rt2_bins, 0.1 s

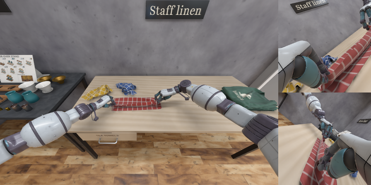R 781 -172 864, 9 42 -90, -8 91 42, 0, tips 22 70 145, 34 56 150, 5 68 154. L 757 227 855, 48 -34 -81, -67 46 -59, 0, tips 18 -52 153, 30 -62 155, 3 -62 154. Base. Head 0 40. Camera 200 0 1454, 76 0 -64, 0 -100 0

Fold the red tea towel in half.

0 133 128 133 128 122 128 255 128 128 128 128 128 128 128 128 128 132 128 132 126 129 128 255 128 128 128 128 128 128 128 128 128 128 128 128 128 128
